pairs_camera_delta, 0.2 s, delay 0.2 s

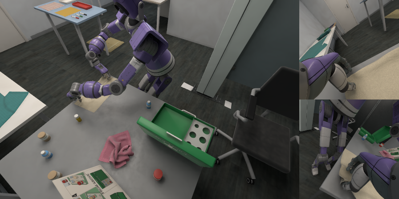R -405 -213 1274, -1 61 79, 83 45 -34, 36, tips 15 21 124, 24 72 125, 6 73 125, -10 41 66. L -585 2 1107, -1 61 79, 91 34 -25, 36, tips 15 -21 125, 23 -72 125, 7 -73 125, -10 -40 66. Base. Camera 1648, 1 -61 -79

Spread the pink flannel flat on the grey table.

R: position x=-24 y=-36 z=-25 rotation rx=-0.1 ry=+4.2 rz=+5.2 grip=+1 thumb thumb_x=+0 thumb_y=+0 thumb_z=+0 index index_x=+0 index_y=+0 index_z=+0 middle middle_x=+0 middle_y=-1 middle_z=+0 ring ring_x=+0 ring_y=+0 ring_z=+0 | L: position x=-3 y=-58 z=-37 rotation rx=+0.0 ry=-1.6 rz=-1.8 grip=-1 thumb thumb_x=+0 thumb_y=+0 thumb_z=+0 index index_x=+0 index_y=+0 index_z=+1 middle middle_x=-1 middle_y=+0 middle_z=+1 ring ring_x=+0 ring_y=+0 ring_z=-1 | base forward=+0 left=+0 turn_left=+0.0
